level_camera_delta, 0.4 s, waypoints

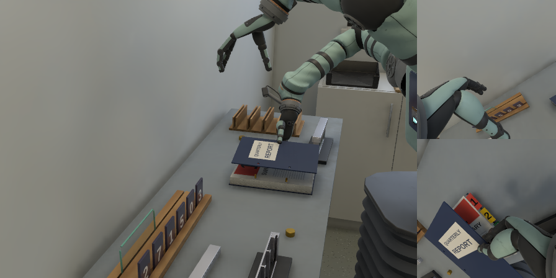R 199 494 1273, -27 16 -95, 4 99 15, 0, tips 12 33 104, 18 42 105, 2 43 105. L 80 228 1042, 0 100 0, 100 0 -3, 81, tips 13 10 103, 18 -89 104, 3 -90 105. Base. Camera 571, 0 35 94, 100 -1 0

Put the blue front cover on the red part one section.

R496509502507502495500t506536475i496471481m503487492 L500500500 B500500500
